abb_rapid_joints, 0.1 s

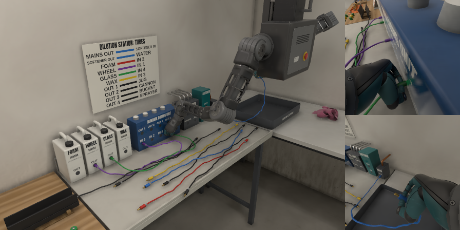R joints 38 111 -74 126 117 -25 -2, 320 -394 274, -23 41 -88, 97 10 -20, 1, tips 20 36 106, 19 59 107, 6 46 63, -10 44 56. L joints 2 29 -17 88 5 -70 120, 500 366 36, 37 -32 -87, -1 -94 34, 0, tips 15 -36 105, 18 -58 108, 6 -45 63, -10 -43 56. Torso joints 546. Base. Camera -599 1339 789, 68 -62 -39, -68 -73 -3
T_ROB_R: MoveAbsJ [38.0,111.2,-73.7,125.9,117.1,-25.1,-2.4], vmax, fine, tool0;
T_ROB_R: g_MoveTo 1.3;
T_ROB_R: Set_thumb [19.9,36.1,105.9];
T_ROB_R: Set_index [18.7,59.2,107.5];
T_ROB_R: Set_middle [6.4,45.7,62.6];
T_ROB_R: Set_ring [-10.1,43.5,55.8];
T_ROB_L: MoveAbsJ [2.0,29.3,-17.3,88.3,5.2,-70.1,120.5], vmax, fine, tool0;
T_ROB_L: g_MoveTo 0.5;
T_ROB_L: Set_thumb [15.1,-35.9,104.8];
T_ROB_L: Set_index [18.3,-58.0,108.2];
T_ROB_L: Set_middle [6.4,-44.7,62.7];
T_ROB_L: Set_ring [-10.1,-43.0,55.8];
Set_torso [545.7];
Set_base [0.0,0.0,0.0];

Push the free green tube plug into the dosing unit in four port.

T_ROB_R: MoveAbsJ [38.0,111.0,-73.4,125.7,116.9,-25.2,-2.1], vmax, fine, tool0;
T_ROB_R: g_MoveTo 0.0;
T_ROB_R: Set_thumb [19.8,45.0,101.8];
T_ROB_R: Set_index [19.9,50.1,102.7];
T_ROB_R: Set_middle [6.4,45.7,62.7];
T_ROB_R: Set_ring [-10.6,43.5,55.3];
T_ROB_L: MoveAbsJ [1.8,29.4,-17.1,88.6,5.1,-69.2,120.4], vmax, fine, tool0;
T_ROB_L: g_MoveTo 0.0;
T_ROB_L: Set_thumb [16.6,-41.4,102.3];
T_ROB_L: Set_index [19.8,-51.0,104.7];
T_ROB_L: Set_ring [-10.2,-42.9,55.9];
